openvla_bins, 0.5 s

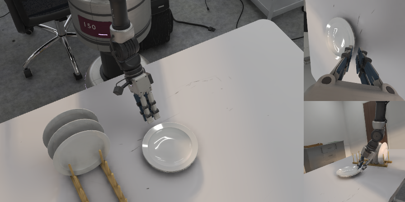R -5 47 1397, 32 86 40, -45 -24 86, 18. Camera 1227, -2 -58 -81

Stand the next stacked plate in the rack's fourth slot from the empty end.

139 153 130 127 129 127 38
